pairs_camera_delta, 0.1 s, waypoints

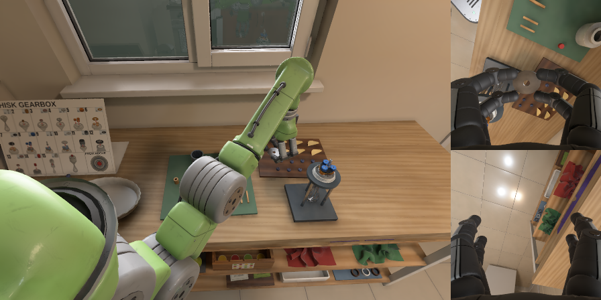R 582 285 449, 0 70 72, -38 -66 65, 126, tips 18 -74 147, 18 74 147, -18 74 147, -18 -74 147. L 152 10 669, -1 70 72, -43 -65 63, 23, tips 19 20 130, 18 -19 130, -18 -18 130, -18 20 131. Base. Head 28 46. Camera 706, 0 -70 -72

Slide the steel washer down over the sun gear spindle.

R: position x=+0 y=+0 z=+0 | L: position x=+68 y=-10 z=-39 rotation rx=+0.0 ry=+3.4 rz=+2.6 grip=-15 thumb thumb_x=+0 thumb_y=-3 thumb_z=-1 index index_x=+0 index_y=+7 index_z=-2 middle middle_x=+0 middle_y=+5 middle_z=-2 ring ring_x=+0 ring_y=-7 ring_z=-3 | base forward=+1 left=-1 turn_left=+0.0 | head pan=-0.2 tilt=+0.0
